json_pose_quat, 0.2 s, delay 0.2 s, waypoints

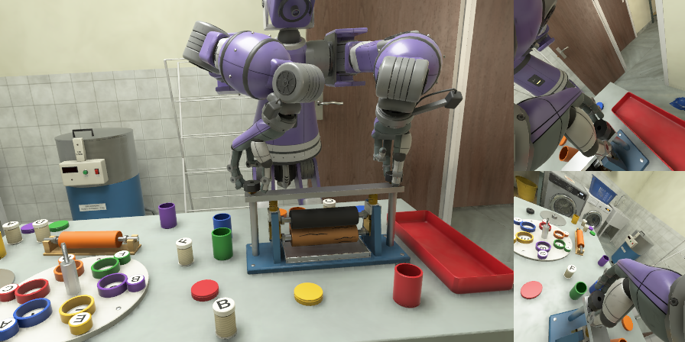R 533 -151 976, 0 1 -100, -64 -77 0, 44, tips 15 17 125, 24 76 125, 7 77 125, -10 40 66. L 533 142 975, 0 0 -100, 97 -26 0, 44, tips 14 -17 125, 24 -76 125, 6 -76 125, -10 -40 66. Base. Camera 1190 -167 1190, -96 4 -28, 6 100 -5
{"right": {"position": [0.533, -0.151, 0.976], "rotation": [0.002, -0.940, 0.341, 0.003], "gripper": 0.044, "thumb": [0.015, 0.017, 0.125], "index": [0.024, 0.076, 0.125], "middle": [0.007, 0.077, 0.125], "ring": [-0.010, 0.040, 0.066]}, "left": {"position": [0.533, 0.142, 0.975], "rotation": [0.000, 0.794, 0.608, 0.002], "gripper": 0.044, "thumb": [0.014, -0.017, 0.125], "index": [0.024, -0.076, 0.125], "middle": [0.006, -0.076, 0.125], "ring": [-0.010, -0.040, 0.066]}, "base": [0.000, 0.000, 0.000]}

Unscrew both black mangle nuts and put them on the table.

{"right": {"position": [0.533, -0.152, 0.975], "rotation": [0.002, -0.941, 0.338, 0.003], "gripper": 0.045, "thumb": [0.015, 0.017, 0.124], "index": [0.024, 0.077, 0.125], "middle": [0.006, 0.077, 0.125], "ring": [-0.010, 0.041, 0.065]}, "left": {"position": [0.534, 0.143, 0.976], "rotation": [0.002, 0.794, 0.608, 0.002], "thumb": [0.015, -0.017, 0.125], "index": [0.024, -0.077, 0.125], "middle": [0.006, -0.077, 0.125]}}
